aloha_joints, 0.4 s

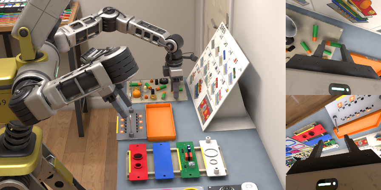R joints 116 12 -101 129 -96 89 -49, 331 -28 127, 48 -12 -87, 25 97 0, 68. L joints 101 37 -114 76 -77 75 -143, 536 245 33, 0 0 -100, 3 -100 0, 49. Torso joints 372. Base. Camera 306 -1413 912, 5 88 -47, 100 -8 -5
[1.756, 0.652, -1.987, 1.320, -1.350, 1.317, -2.503, 0.44, 2.022, 0.208, -1.755, 2.258, -1.675, 1.556, -0.859, 0.61, 0.372, 0.000, 0.000, 0.000]

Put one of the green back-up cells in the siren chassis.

[1.876, 0.622, -2.027, 1.656, -1.334, 1.284, -1.664, 0.38, 1.920, 0.502, -1.844, 2.019, -1.483, 1.529, -0.667, 0.61, 0.371, 0.000, 0.000, 0.000]
